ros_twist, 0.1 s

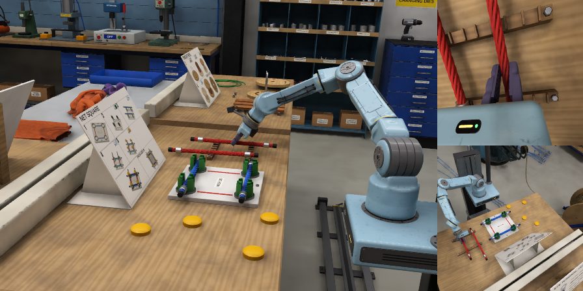R 590 -393 38, 58 0 -81, -1 -100 0, 15. Camera 388 1427 616, 14 -94 -31, -99 -16 4

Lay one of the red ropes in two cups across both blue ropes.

twist: {linear: {x: -0.004, y: 0.134, z: 0.097}, angular: {x: 0.00, y: 0.00, z: 0.00}}
gripper: {position: 0.008}
